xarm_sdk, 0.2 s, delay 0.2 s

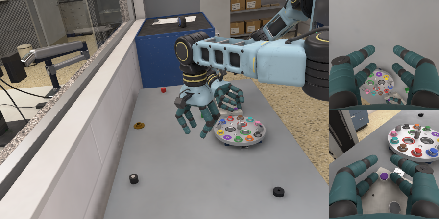R 335 -165 39, -46 80 -39, 87 50 0, 21, tips 19 -19 131, 19 19 131, -19 19 131, -19 -19 131. L 506 153 145, 0 1 -100, 84 -54 0, 30, tips 18 23 131, 19 -23 131, -19 -22 131, -19 23 131. Base. Camera 540 767 531, 7 -88 -46, -99 -2 -11
right.set_servo_cartesian([335.0, -165.3, 39.3, -179.8, -67.2, 119.8])
right.set_gripper_position(159)
right.move_thumb(18.6, -18.5, 131.2)
right.move_index(18.6, 18.6, 131.2)
right.move_middle(-18.6, 19.0, 131.1)
right.move_ring(-18.6, -19.0, 131.3)
left.set_servo_cartesian([506.2, 153.0, 145.0, -179.8, -0.7, 57.0])
left.set_gripper_position(227)
left.move_thumb(18.5, 22.8, 131.0)
left.move_index(18.6, -23.2, 131.0)
left.move_middle(-18.6, -22.4, 131.2)
left.move_ring(-18.6, 23.2, 131.0)
base.move(0.0, 0.0, 0.0)

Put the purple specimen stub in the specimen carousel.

right.set_servo_cartesian([335.1, -164.9, 38.6, -179.7, -67.2, 119.8])
right.set_gripper_position(78)
right.move_thumb(18.6, -13.5, 131.2)
right.move_index(18.6, 13.6, 131.2)
right.move_middle(-18.6, 14.0, 131.1)
right.move_ring(-18.6, -13.0, 131.3)
left.set_servo_cartesian([506.4, 152.8, 145.0, -179.7, -0.7, 57.0])
left.set_gripper_position(225)
left.move_thumb(18.5, 23.2, 131.0)
left.move_index(18.6, -23.6, 131.2)
left.move_middle(-18.6, -22.6, 130.8)
left.move_ring(-18.6, 23.6, 131.0)
base.move(-0.1, 0.0, 0.0)
